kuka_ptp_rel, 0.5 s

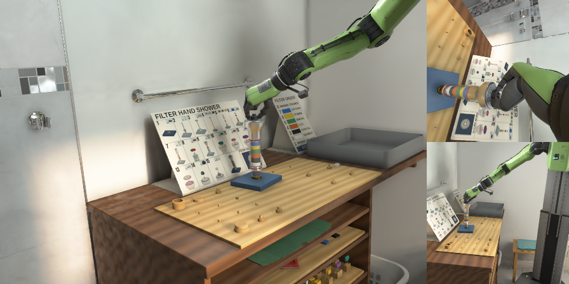R joints -20 58 98 -52 25, 398 -578 244, -6 -67 -74, 100 -9 0, 11, tips 15 28 124, 15 64 126, 7 44 71, -10 41 62. Torso joints 929. Base. Camera 880 569 427, -28 -94 -21, -95 29 -6

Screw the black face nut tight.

PTP_REL {A1 18.80, A2 -10.38, A3 -7.79, A4 -26.71, A5 9.61}
GRIP(0.0)
SET_middle({middle_x 0.1, middle_y 0.2, middle_z -3.3})
SET_ring({ring_x 0.0, ring_y 1.0, ring_z -3.0})
